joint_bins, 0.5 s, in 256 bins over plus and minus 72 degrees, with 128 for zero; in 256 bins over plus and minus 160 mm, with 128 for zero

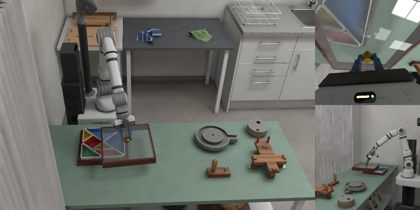R joints 76 9 120 6 26 -11, 190 -487 130, 15 -40 -90, 94 34 0, 31. Torso joints 344. Base. Camera 211 -1860 1419, 8 79 -61, 100 -7 3

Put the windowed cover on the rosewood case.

151 113 146 147 128 93 3 128 128 128 128
